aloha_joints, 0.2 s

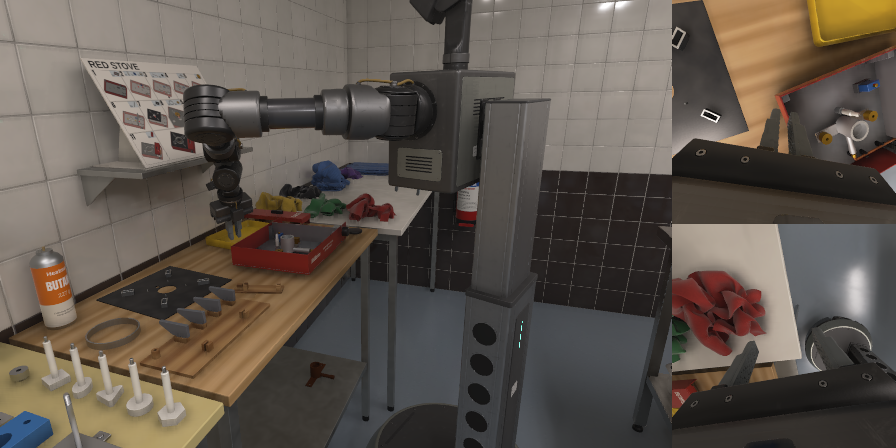R joints 100 59 -118 132 -72 -19 50, 403 -380 133, 16 -7 -98, -93 -34 -13, 76. L joints 95 53 -116 101 -47 -5 -57, 561 345 117, 28 -21 -94, -25 -96 14, 13. Torso joints 862. Camera -444 1059 513, 62 -73 -30, -77 -64 -2
[1.655, 0.926, -2.028, 1.771, -0.829, -0.091, -0.995, 0.12, 1.750, 1.035, -2.066, 2.298, -1.257, -0.329, 0.876, 0.69, 0.862]

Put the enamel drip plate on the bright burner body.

[1.603, 1.042, -2.082, 1.671, -0.633, -0.057, -1.333, 0.12, 1.746, 1.033, -2.067, 2.296, -1.255, -0.332, 0.876, 0.69, 0.863]
